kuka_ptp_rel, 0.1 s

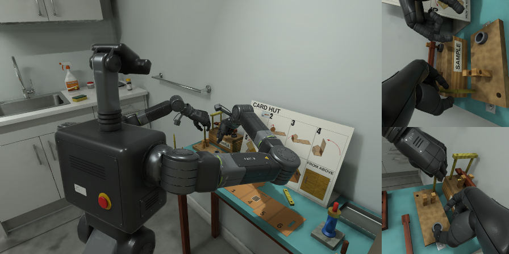R joints 79 41 -64 91 84 -61 27, 570 -101 111, -19 38 -91, 90 44 0, 28, tips 15 17 124, 15 77 126, 7 44 74, -10 40 66, -21 39 60. L joints 77 21 -59 80 63 -59 -36, 653 19 101, 49 5 -87, -22 97 -7, 8, tips 15 -30 124, 15 -63 125, 7 -43 74, -10 -40 66, -22 -39 60. Torso joints 209. Base. Camera -357 -504 623, 78 47 -41, 50 -87 -5

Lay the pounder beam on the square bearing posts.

R: PTP_REL {A1 -0.27, A2 0.55, A3 -0.39, A4 1.87, A5 -2.28, A6 0.56, A7 3.75}
R: GRIP(20.7)
L: PTP_REL {A1 0.47, A2 -0.04, A3 0.18, A4 0.04, A5 0.23, A6 -0.50, A7 0.11}
